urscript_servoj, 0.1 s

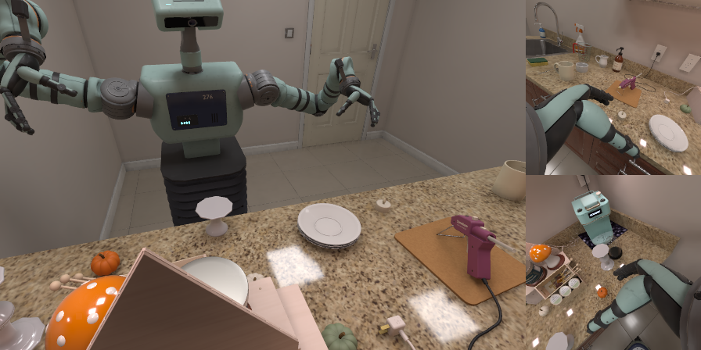R joints 62 105 -11 124 131 -99 163, 428 -287 311, 45 65 -61, 47 -75 -46, 81, tips 13 -10 103, 18 89 104, 3 90 105. L joints -21 60 64 135 104 -85 111, 362 431 204, 58 -59 -56, -67 -74 10, 81, tips 13 10 103, 18 -89 104, 3 -89 105. Torso joints 221. Camera 1015 -47 472, -82 24 -52, 28 96 0
servoj([1.0741, 1.8373, -0.1835, 2.1652, 2.2931, -1.7336, 2.8371]) # right
rq_move(0) # right
set_thumb([0.013, -0.010, 0.103]) # right
set_index([0.018, 0.089, 0.104]) # right
set_middle([0.003, 0.090, 0.105]) # right
servoj([-0.3578, 1.0539, 1.1136, 2.3576, 1.8106, -1.4848, 1.9402]) # left
rq_move(0) # left
set_thumb([0.013, 0.010, 0.103]) # left
set_index([0.018, -0.089, 0.104]) # left
set_middle([0.003, -0.089, 0.105]) # left
set_torso([0.221])

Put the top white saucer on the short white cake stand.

servoj([1.3638, 1.6723, -0.4802, 2.0826, 2.3793, -1.9462, 2.8470]) # right
servoj([-0.3570, 1.0515, 1.1082, 2.3565, 1.8067, -1.4833, 1.9374]) # left
set_torso([0.222])
